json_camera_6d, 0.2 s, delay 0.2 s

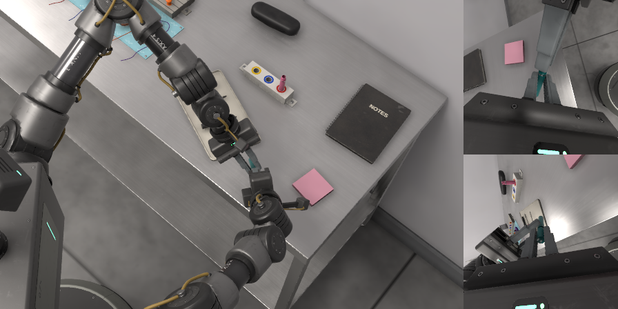R 60 52 1538, -11 -41 90, 14 89 43, 14. L 51 30 1570, 48 65 59, -85 51 13, 14. Camera 2326, 5 -49 -87
{"right": {"position": [0.060, 0.052, 1.538], "rotation": [0.984, -0.175, 0.035, 0.144, 0.893, 0.425], "gripper": 0.014}, "left": {"position": [0.051, 0.030, 1.570], "rotation": [0.210, 0.562, -0.800, -0.852, 0.506, 0.132], "gripper": 0.014}}

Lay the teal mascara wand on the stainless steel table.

{"right": {"position": [0.060, 0.052, 1.538], "rotation": [0.985, -0.169, 0.029, 0.141, 0.895, 0.424], "gripper": 0.025}, "left": {"position": [0.051, 0.031, 1.570], "rotation": [0.209, 0.564, -0.799, -0.853, 0.504, 0.132], "gripper": 0.000}}
